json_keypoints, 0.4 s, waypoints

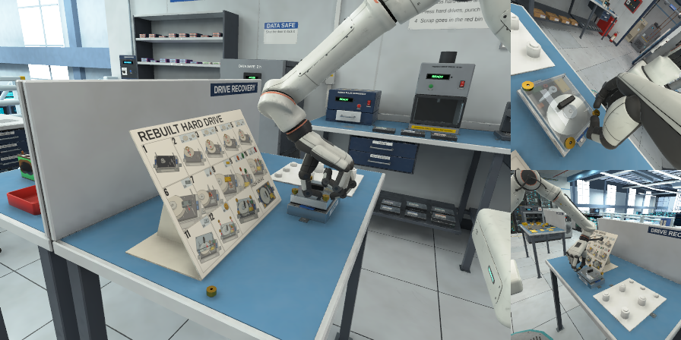R 510 -88 51, -3 0 -100, -92 -38 3, 8, tips 24 46 154, 30 87 157, 9 64 89, -15 61 80, -31 59 72. Base. Camera 341 658 369, 43 -85 -31, -88 -47 4
{"arm": {"points": [514.0, -87.7, 171.3, 523.3, -82.3, 51.0, 497.5, -93.0, 51.8], "thumb": [23.7, 46.1, 154.3], "index": [29.5, 86.9, 156.9], "middle": [9.1, 63.8, 89.0], "ring": [-14.6, 61.1, 79.5], "little": [-31.2, 59.4, 72.1]}, "base": [0.0, 0.0, 0.000]}

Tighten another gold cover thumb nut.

{"arm": {"points": [510.0, -86.0, 172.1, 512.6, -77.0, 51.7, 505.0, -103.0, 52.6], "thumb": [23.8, 46.5, 154.3], "index": [25.1, 87.2, 156.4], "middle": [9.1, 61.5, 103.8], "ring": [-13.9, 57.7, 90.9], "little": [-30.6, 56.0, 81.1]}, "base": [0.1, -0.1, 0.000]}
